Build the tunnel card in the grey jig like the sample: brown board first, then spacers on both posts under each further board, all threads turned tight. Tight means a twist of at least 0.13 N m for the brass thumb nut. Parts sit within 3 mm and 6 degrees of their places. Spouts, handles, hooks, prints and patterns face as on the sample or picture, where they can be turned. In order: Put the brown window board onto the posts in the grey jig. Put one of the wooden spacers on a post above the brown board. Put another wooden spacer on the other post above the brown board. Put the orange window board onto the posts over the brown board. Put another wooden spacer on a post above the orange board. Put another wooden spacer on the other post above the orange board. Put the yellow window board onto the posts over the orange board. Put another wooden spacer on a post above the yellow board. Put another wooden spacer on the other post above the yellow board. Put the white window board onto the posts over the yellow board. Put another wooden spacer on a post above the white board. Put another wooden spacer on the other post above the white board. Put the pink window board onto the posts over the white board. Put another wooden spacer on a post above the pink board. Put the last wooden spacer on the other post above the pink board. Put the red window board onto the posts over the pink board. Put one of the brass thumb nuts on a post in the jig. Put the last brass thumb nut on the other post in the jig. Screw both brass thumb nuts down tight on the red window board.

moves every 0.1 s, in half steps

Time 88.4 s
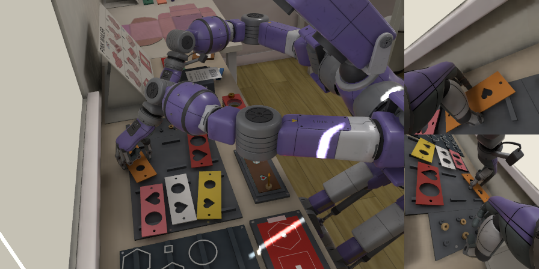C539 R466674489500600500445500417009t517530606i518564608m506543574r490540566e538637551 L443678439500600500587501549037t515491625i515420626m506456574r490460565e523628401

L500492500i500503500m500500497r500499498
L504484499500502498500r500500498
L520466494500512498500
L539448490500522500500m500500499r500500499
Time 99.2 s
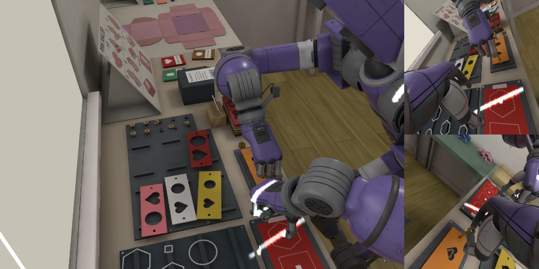C539 R530667409499600502533502406004t518532607i519559608m506543569r490541561e520641501 L527658368500600500562500421046t515495625i514412626m506456574r490460566e606624318

R502502500507500506500
R502508500507500506500
R502512500
R502514500i500498499
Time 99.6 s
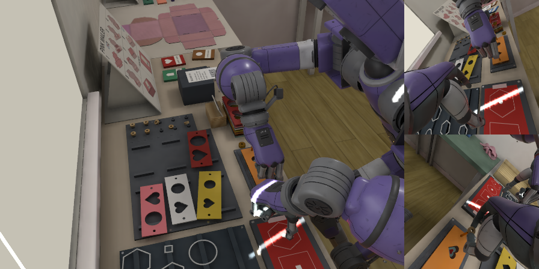C539 R531669409496600506533507406004t518532607i519559608m506543569r490541561e519640499 L527658368500600500562500421046t515495625i514412626m506456574r490460566e606624318

R502520500
R500528500i500499500
R500534500e503512507
R500534500t500499500i500501500
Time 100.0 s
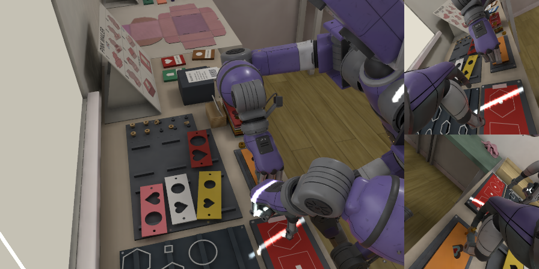C539 R531675409496600506533507406004t518532607i518560608m506543569r490541561e520642500 L527658368500600500562500421046t515495625i514412626m506456574r490460566e606624318

R500528500t500498500
R500516500t500499500i500500499
R500500500
R498486502t500498500i500502500
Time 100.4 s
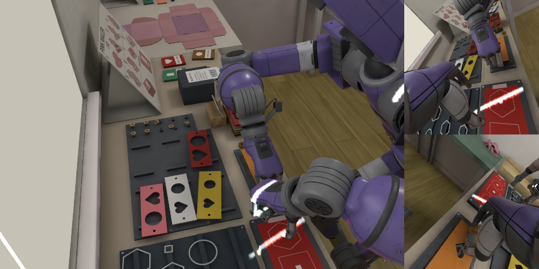C539 R531677410496600506533507406006t518531607i518561607m506543569r490541561e520644500 L527658368500600500562500421046t515495625i514412626m506456574r490460566e606624318

R493466505500502500500
R484448509500506500500
R463444523500512500500t500501500
R441448539500520500500t500501500
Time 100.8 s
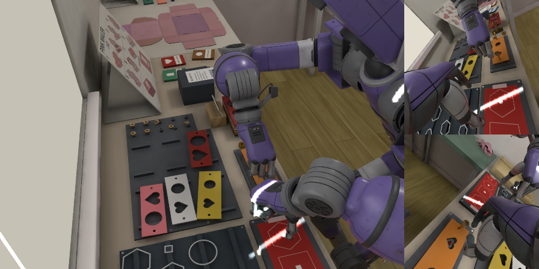C539 R527668412496600506529507404009t518529607i518563608m506543569r490541561e520639502 L528658368500600500562500421046t515495625i514412626m506456574r490460566e606624318

R419466555498526500500i500501500m500500501r500500501 L500500500
R408484561498530500500m500500503r500499503
R400496567498534498500t499500500m500500504r500499503e515494556
R401500565498532500500r500499503e515492548
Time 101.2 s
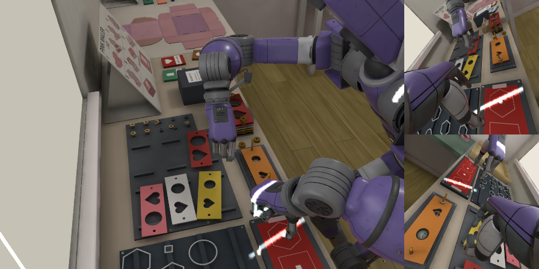C539 R504663427499600505503505400009t518530607i518564608m506543573r490540564e522637514 L528658368500600500562500421046t515495625i514412626m506456574r490460566e606624318

R401500565498532500500i499500500r500500502
R398500567498534500500m500500501
R401502565498532502500
R398500567498534502500
